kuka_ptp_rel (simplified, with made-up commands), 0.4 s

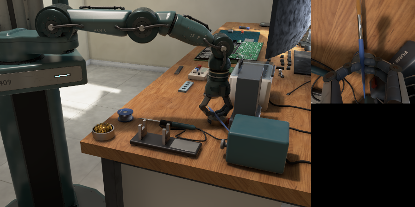R joints -58 -9 83 30 0 67 -11, 316 545 18, 0 0 -100, 21 98 0, 3, tips 0 -10 108, 10 8 109, -10 7 109. Torso joints 642. Camera 1046 40 446, -85 35 -40, 39 92 -1

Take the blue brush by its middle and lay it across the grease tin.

GRIP(9.8)
SET_thumb({thumb_x 0.0, thumb_y -6.8, thumb_z 1.7})
SET_index({index_x 0.0, index_y 7.8, index_z 2.5})
SET_middle({middle_x 0.0, middle_y 8.4, middle_z 2.4})
